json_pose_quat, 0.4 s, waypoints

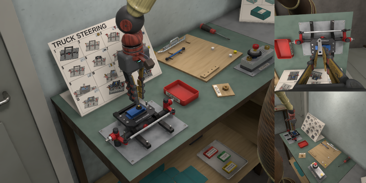R 468 380 1008, 0 -1 -100, -8 100 -1, 17. Base. Camera -200 773 1621, 68 -40 -61, -55 -83 -7
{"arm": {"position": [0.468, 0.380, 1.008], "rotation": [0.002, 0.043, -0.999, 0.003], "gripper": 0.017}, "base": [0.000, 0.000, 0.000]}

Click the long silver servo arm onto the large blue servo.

{"arm": {"position": [0.468, 0.380, 0.997], "rotation": [0.002, 0.043, -0.999, 0.002], "gripper": 0.000}}
